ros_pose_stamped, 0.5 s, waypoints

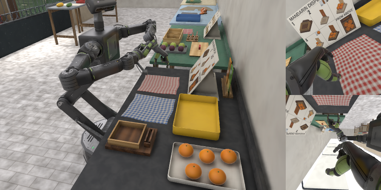R 416 -156 340, 55 60 58, -27 78 -56, 44, tips 15 6 125, 15 87 125, 6 43 75, -10 40 67, -21 39 60. L 427 104 97, 0 -17 -99, -100 -3 0, 45, tips 15 -6 124, 15 -88 126, 6 -44 75, -10 -40 66, -22 -39 60. Base. Camera 670 -1333 711, -23 83 -51, 97 25 -2
right_pose: {position: {x: 0.4165, y: -0.1559, z: 0.3400}, orientation: {x: -0.329, y: 0.321, z: 0.032, w: 0.888}}
right_gripper: {position: 0.0441}
right_thumb: {thumb_x: 0.0152, thumb_y: 0.0063, thumb_z: 0.1246}
right_index: {index_x: 0.0154, index_y: 0.0873, index_z: 0.1252}
right_middle: {middle_x: 0.0062, middle_y: 0.0434, middle_z: 0.0747}
right_ring: {ring_x: -0.0097, ring_y: 0.0400, ring_z: 0.0666}
right_little: {little_x: -0.0208, little_y: 0.0392, little_z: 0.0597}
left_pose: {position: {x: 0.4266, y: 0.1039, z: 0.0972}, orientation: {x: 0.714, y: -0.695, z: 0.061, w: 0.061}}
left_gripper: {position: 0.0450}
left_thumb: {thumb_x: 0.0154, thumb_y: -0.0057, thumb_z: 0.1240}
left_index: {index_x: 0.0153, index_y: -0.0878, index_z: 0.1257}
left_middle: {middle_x: 0.0062, middle_y: -0.0436, middle_z: 0.0745}
left_ring: {ring_x: -0.0099, ring_y: -0.0400, ring_z: 0.0659}
left_little: {little_x: -0.0215, little_y: -0.0390, little_z: 0.0601}
base: {forward: 0.0000, left: 0.0000, turn_left: 0.000}

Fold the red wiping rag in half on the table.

right_pose: {position: {x: 0.3344, y: -0.0891, z: 0.2354}, orientation: {x: -0.595, y: -0.032, z: 0.040, w: 0.802}}
right_thumb: {thumb_x: 0.0152, thumb_y: 0.0062, thumb_z: 0.1246}
right_index: {index_x: 0.0155, index_y: 0.0874, index_z: 0.1252}
right_middle: {middle_x: 0.0060, middle_y: 0.0434, middle_z: 0.0750}
right_ring: {ring_x: -0.0098, ring_y: 0.0401, ring_z: 0.0667}
right_little: {little_x: -0.0205, little_y: 0.0393, little_z: 0.0597}
left_pose: {position: {x: 0.4266, y: 0.1038, z: 0.0971}, orientation: {x: 0.714, y: -0.695, z: 0.061, w: 0.061}}
left_gripper: {position: 0.0445}
left_thumb: {thumb_x: 0.0153, thumb_y: -0.0058, thumb_z: 0.1240}
left_index: {index_x: 0.0154, index_y: -0.0877, index_z: 0.1249}
left_middle: {middle_x: 0.0062, middle_y: -0.0436, middle_z: 0.0747}
left_ring: {ring_x: -0.0099, ring_y: -0.0400, ring_z: 0.0657}
left_little: {little_x: -0.0213, little_y: -0.0391, little_z: 0.0602}
